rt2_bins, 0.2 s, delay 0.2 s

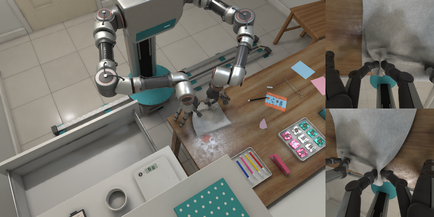R 623 -60 790, 3 29 -96, 14 -95 -28, 1, tips 0 -12 145, 23 100 132, 0 6 148, -23 99 132. L 628 64 776, 3 -2 -100, -9 -100 2, 1, tips 0 11 145, 23 -100 131, 0 -8 145, -23 -100 131. Base. Camera 1044 -497 1857, -42 25 -87, 50 86 1

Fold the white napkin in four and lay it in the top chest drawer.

0 128 128 128 128 128 128 255 128 128 128 128 128 128 128 128 128 128 128 128 128 128 125 133 128 128 255 128 128 128 128 128 128 128 128 128 128 128 128 128 128 128
